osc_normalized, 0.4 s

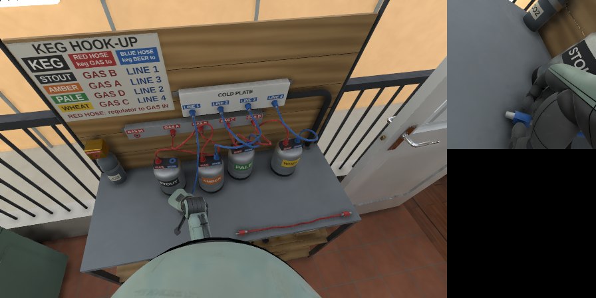R 524 141 10, 11 -11 -99, 71 70 0, 14, tips 22 33 129, 23 80 131, 8 52 90, -13 48 80. Base. Camera 106 -7 946, 63 -5 -78, -9 -100 0

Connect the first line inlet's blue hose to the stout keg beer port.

[0.003, -0.002, -0.013, -0.003, 0.002, 0.002, 0.75, 0.000, 0.000, 0.000, 0.000, 0.000, 0.000, 0.000, 0.000, 0.000, 0.000, 0.000, 0.000, 0.000, 0.000, 0.000]
